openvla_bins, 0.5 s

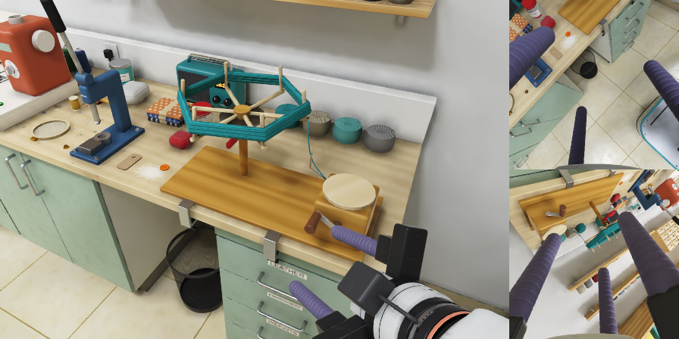R 92 122 435, -29 -6 96, -90 34 -25, 77. L -536 -94 658, 70 28 66, 43 57 -70, 116. Camera 1452, 0 -79 -61

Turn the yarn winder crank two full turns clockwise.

115 135 204 113 189 111 142 127 129 128 128 128 128 255
